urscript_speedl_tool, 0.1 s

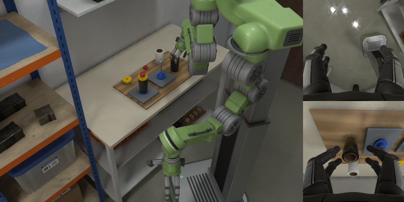R 148 1177 1613, -20 97 17, -67 -1 -75, 65, tips 18 -40 146, 18 40 147, -18 40 147, -18 -40 146. L 56 1088 675, 0 100 0, -4 0 100, 126, tips 18 74 147, 18 -74 147, -18 -74 147, -18 74 147. Base. Camera 1313, -1 69 72, 100 2 0

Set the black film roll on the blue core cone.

speedl(in_tool([-0.075, -0.005, 0.040, 0.00, 0.00, 0.00]), a=5) # right
rq_move(126) # right
set_thumb([0.000, 0.000, 0.000]) # right
set_index([0.000, 0.000, 0.000]) # right
set_middle([0.000, 0.000, 0.000]) # right
set_ring([0.000, 0.000, 0.000]) # right
speedl(in_tool([-0.001, 0.004, -0.002, 0.00, 0.00, 0.00]), a=5) # left
rq_move(0) # left
set_thumb([0.000, 0.000, 0.000]) # left
set_index([0.000, 0.000, 0.000]) # left
set_middle([0.000, 0.000, 0.000]) # left
set_ring([0.000, 0.000, 0.000]) # left
set_base([0.000, 0.000, 0.00])
